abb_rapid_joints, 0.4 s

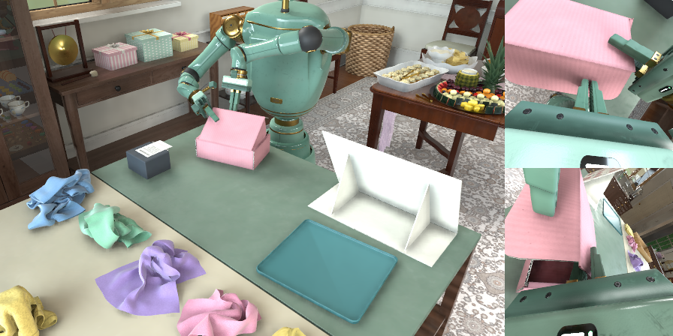R joints 38 38 -33 104 100 -54 -88, 547 -95 912, 39 84 -37, 58 9 81, 8. L joints 116 -1 -108 100 107 -87 129, 462 -63 937, 35 0 -94, 2 -100 0, 5. Torso joints 270. Base. Camera 1888 688 1625, -78 -36 -52, -43 90 1
T_ROB_R: MoveAbsJ [37.6,37.7,-33.1,103.9,100.2,-54.0,-87.6], vmax, fine, tool0;
T_ROB_R: g_MoveTo 8.4;
T_ROB_L: MoveAbsJ [115.8,-0.7,-108.5,100.1,106.6,-86.9,129.2], vmax, fine, tool0;
T_ROB_L: g_MoveTo 5.0;
Set_torso [269.7];
Set_base [0.0,0.0,0.0];

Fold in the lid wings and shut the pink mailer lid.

T_ROB_R: MoveAbsJ [35.3,37.2,-31.8,104.7,99.4,-51.7,-91.5], vmax, fine, tool0;
T_ROB_R: g_MoveTo 0.4;
T_ROB_L: MoveAbsJ [112.8,-2.8,-114.3,100.7,92.3,-85.0,136.1], vmax, fine, tool0;
T_ROB_L: g_MoveTo 7.4;
Set_base [0.1,-0.1,0.0];
